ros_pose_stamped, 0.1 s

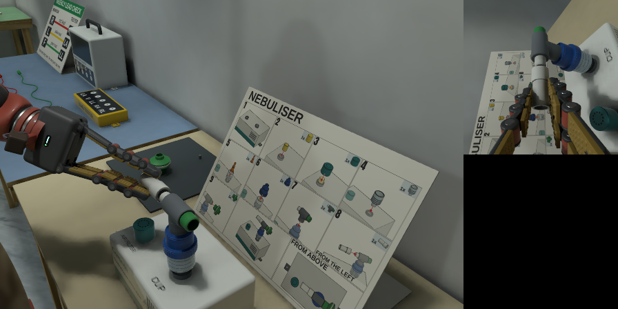R 396 -32 213, 62 -71 -35, -50 -2 -86, 21. Camera 198 -529 550, 52 70 -49, 81 -59 1
pose: {position: {x: 0.3956, y: -0.0318, z: 0.2135}, orientation: {x: -0.436, y: 0.696, z: -0.564, w: 0.090}}
gripper: {position: 0.0210}

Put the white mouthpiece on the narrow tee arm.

pose: {position: {x: 0.3955, y: -0.0371, z: 0.2131}, orientation: {x: -0.436, y: 0.696, z: -0.564, w: 0.090}}
gripper: {position: 0.0002}
